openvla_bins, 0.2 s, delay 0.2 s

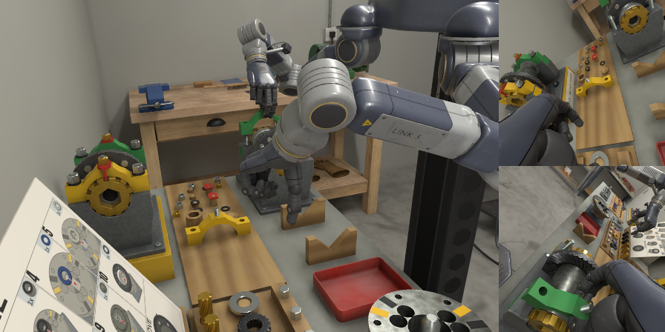R 47 -156 1122, -4 93 37, 29 37 -88, 22, tips 15 28 124, 23 65 126, 6 65 125, -10 43 56, -22 41 51. L 45 69 644, 4 92 39, 60 29 -75, 36, tips 15 -12 124, 15 -82 125, 6 -44 74, -10 -40 66, -21 -39 60. Base. Camera 505, -5 -92 -39

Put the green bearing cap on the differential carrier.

128 135 131 129 128 129 20 128 128 128 128 128 128 128 128 128 128 128 128 128 128 128 128 128 128 128 128 128 97 128 128 128 128 128 128 128 128 128 128 128 128 128 128 128 128 128 128
